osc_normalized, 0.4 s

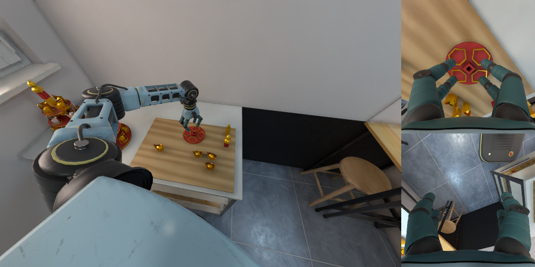R 300 -368 1061, 0 0 -100, 0 100 0, 112, tips 19 -66 131, 19 66 131, -19 66 131, -19 -66 131. L 485 376 836, -1 0 -100, 94 -34 -1, 43, tips 19 30 131, 19 -29 131, -19 -29 131, -19 29 131. Base. Head 36 52. Camera 114 44 1396, 50 36 -79, 59 -81 0

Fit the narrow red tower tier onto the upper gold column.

[0.000, 0.000, 0.000, 0.000, 0.000, 0.000, -1.00, 0.000, 0.000, 0.000, 0.000, 0.000, 0.000, 0.000, 0.000, 0.000, 0.000, 0.000, 0.000, -0.001, -0.001, -0.031, 0.000, 0.000, 0.000, 0.23, 0.000, 0.000, 0.000, 0.000, 0.000, 0.000, 0.000, 0.000, 0.000, 0.000, 0.000, 0.000, 0.000, 0.000, 0.000, 0.000, 0.000]
